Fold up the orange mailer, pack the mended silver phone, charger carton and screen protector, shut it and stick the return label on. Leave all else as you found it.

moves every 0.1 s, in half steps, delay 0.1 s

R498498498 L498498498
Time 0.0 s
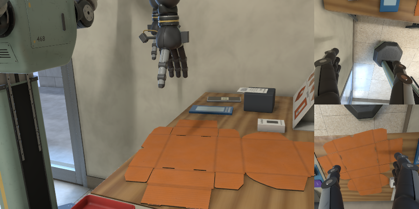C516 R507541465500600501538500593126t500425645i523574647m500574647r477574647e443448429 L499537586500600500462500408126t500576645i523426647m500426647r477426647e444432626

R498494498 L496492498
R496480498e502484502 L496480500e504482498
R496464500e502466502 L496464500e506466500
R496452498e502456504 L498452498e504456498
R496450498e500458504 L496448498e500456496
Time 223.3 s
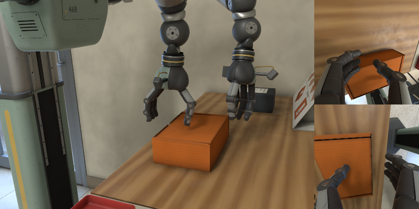C516 R504564446491600504409490539087t500447645i523553647m500552647r477552647e485451387 L551562450488596476453473416030t500524644i523477646m500477646r477477646e539464533

R506488492502502498500 L504466574492418498500t500494499i500503500m500503500r500503500
R507492486502502496500 L503474580490412499500t500483494i500509498m500509498r500509498e483504621
R507492482e491490488 L501476578488410499500t500499500i500501500m500501500r500501500
R507490482500500498500 L500476576488410499500t500496500i500503500m500502500r500502500
R509490483500500496500 L503478578486410501500t500506503i500497501m500498501r500497501
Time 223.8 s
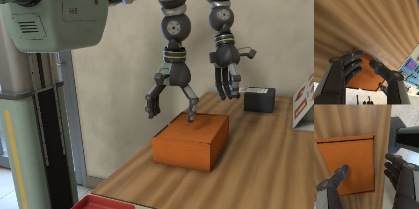C516 R507561443493600505409492540089t500446645i523553647m500552647r477552647e483449384 L552554470514593467527464411018t500517643i523482646m500481646r477482646e534464564

R509496481502500496500 L503486578482412503500
R513494475502500494500 L504488574476414505500t500504501
R514494469502500494500 L504490574468416508500
R514494469502500494500 L504494574462418508500
R516494469502500494500 L504498572459422510500
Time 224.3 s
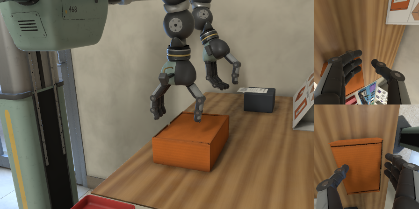C516 R511560436498600506409495540089t500446645i523553647m500552647r477552647e479448378 L554551491537586464582452469023t500521645i523480646m500481646r477480646e521470589

R516496469500500494500 L506500568454426509500
R516496467500500494500 L506504568448426509500
R514496469502500494500 L506508564446432507500
R514496469502500494500 L506510566444430507500
R514496469502500494500 L506508564442432509500
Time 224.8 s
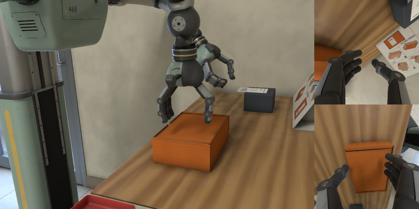C516 R516559428503600507408500540089t500446645i523553647m500552647r477552647e475447373 L557552509557571459579465550023t500522645i523480646m500481646r477480646e496474610

R516496469502500494500 L508510564443434511500
R516496467502500494500e485494485 L508510564443434513500
R516496467502500492500 L508512568439434516500
R516494469502500492500 L510512566439438520500
R516494469502500494500 L510514568439442524500
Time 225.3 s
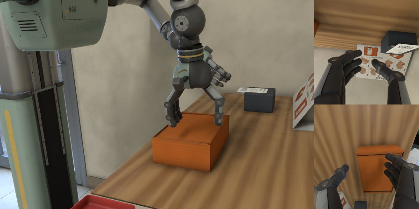C516 R521558420509599508409505540089t500446645i523553647m500552647r477552647e471447368 L559555527572559464533516593023t500522645i523480646m500481646r477480646e483472616

R516494467500500494500e494502494 L510516570435444526500e465496512
R514496469500500494500 L508516570436446528500
R514496469502500494500 L510514570434448530500
R514496469502500494500 L508520572434448532500
R512496471502500494500 L510520570434448532500
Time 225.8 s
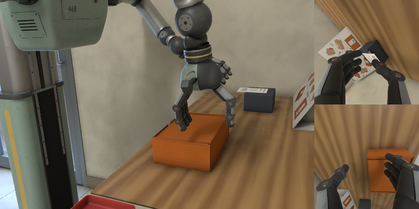C516 R526557411514599509409509540089t500446645i523553647m500552647r477552647e467447364 L563560547574557466477570567023t500522645i523480646m500481646r477480646e474470619

R513496475502500494500 L516524561438452530500
R513496475 L523530545449460523500
R511496475500500496500 L531536520467474514500
R511496477502500494500 L540542498484488507500
R509498479 L535536486
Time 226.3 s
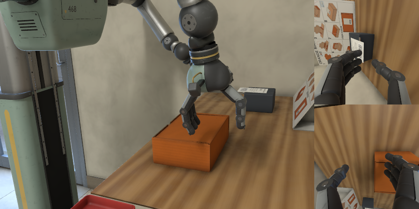C516 R530557405519598510409513540089t500446645i523553647m500552647r477552647e463447360 L570570556574557465448582524023t500522645i523480646m500481646r477480646e480472617

L515518489500498500500
R498498498
hold
hold
hold
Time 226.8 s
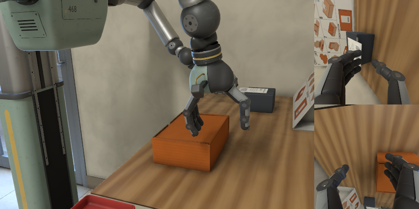C516 R531556404519598510409514540089t500446645i523553647m500552647r477552647e463448360 L573573555575557466448582524023t500522645i523480646m500481646r477480646e484474616

hold
R500500496 L498498496
L498496496
hold
hold
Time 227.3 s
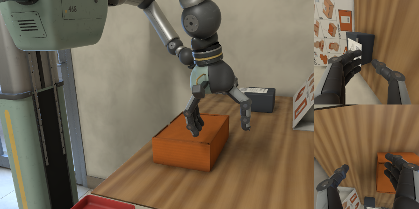C516 R531557403519598510409514540089t500446645i523553647m500552647r477552647e463448360 L573573555575557466448582524023t500522645i523480646m500481646r477480646e484474616

hold
L512496491
L527496482
L533496480
L531494482
L517494489
